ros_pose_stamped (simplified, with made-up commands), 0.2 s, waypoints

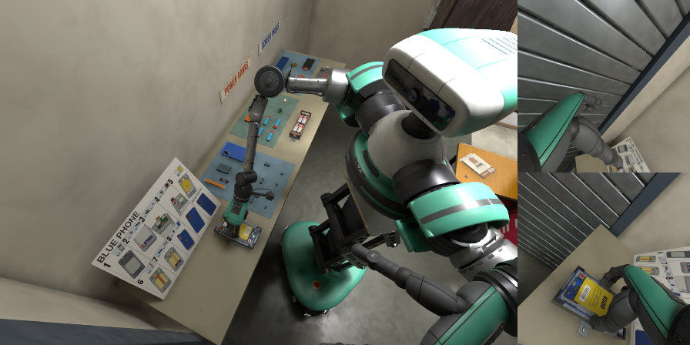R 457 -40 53, 2 1 -100, 57 82 2, 64, tips 15 7 124, 24 86 125, 6 86 125, -10 40 66, -21 39 60. L 333 321 686, 73 -55 -40, -62 -79 -3, 96, tips 15 12 123, 21 -106 124, 4 -106 125, -13 -107 122, -28 -104 102. Base. Camera 431 342 1000, -8 -55 -83, -98 17 -2
right_pose: {position: {x: 0.4572, y: -0.0396, z: 0.0534}, orientation: {x: 0.298, y: 0.954, z: 0.009, w: 0.007}}
right_gripper: {position: 0.0637}
right_thumb: {thumb_x: 0.0148, thumb_y: 0.0074, thumb_z: 0.1242}
right_index: {index_x: 0.0241, index_y: 0.0859, index_z: 0.1252}
right_middle: {middle_x: 0.0060, middle_y: 0.0863, middle_z: 0.1251}
right_ring: {ring_x: -0.0098, ring_y: 0.0402, ring_z: 0.0659}
right_little: {little_x: -0.0215, little_y: 0.0392, little_z: 0.0595}
left_pose: {position: {x: 0.3327, y: 0.3211, z: 0.6860}, orientation: {x: 0.789, y: -0.281, z: 0.521, w: 0.164}}
left_gripper: {position: 0.0960}
left_thumb: {thumb_x: 0.0151, thumb_y: 0.0120, thumb_z: 0.1231}
left_index: {index_x: 0.0211, index_y: -0.1056, index_z: 0.1242}
left_middle: {middle_x: 0.0040, middle_y: -0.1062, middle_z: 0.1253}
left_ring: {ring_x: -0.0125, ring_y: -0.1069, ring_z: 0.1215}
left_little: {little_x: -0.0281, little_y: -0.1044, little_z: 0.1022}
base: {forward: 0.0000, left: 0.0000, turn_left: 0.000}

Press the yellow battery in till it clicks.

right_pose: {position: {x: 0.4493, y: -0.0499, z: 0.0544}, orientation: {x: 0.298, y: 0.954, z: -0.020, w: -0.004}}
right_gripper: {position: 0.0636}
right_thumb: {thumb_x: 0.0147, thumb_y: 0.0077, thumb_z: 0.1242}
right_ring: {ring_x: -0.0098, ring_y: 0.0405, ring_z: 0.0658}
right_little: {little_x: -0.0213, little_y: 0.0393, little_z: 0.0596}
left_pose: {position: {x: 0.3327, y: 0.3208, z: 0.6861}, orientation: {x: 0.789, y: -0.281, z: 0.521, w: 0.164}}
left_thumb: {thumb_x: 0.0150, thumb_y: 0.0120, thumb_z: 0.1231}
